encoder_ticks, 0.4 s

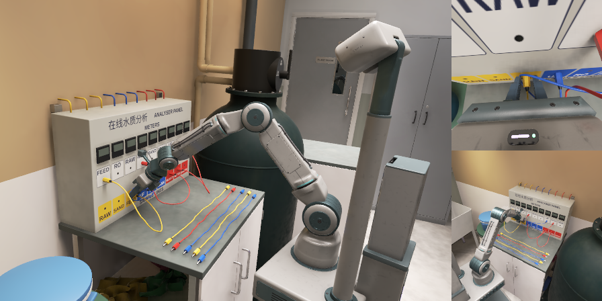R joints -13 36 14 92 -46 17 45, 710 250 86, 63 17 -76, 27 -96 1, 25. Torso joints 445. Base. Camera -225 941 605, 57 -77 -28, -79 -61 7
1898,2454,2202,3093,1530,2240,2561,25,445,0,0,2048

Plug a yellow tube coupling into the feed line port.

1892,2349,2203,3170,1556,2273,2581,25,445,0,0,2048
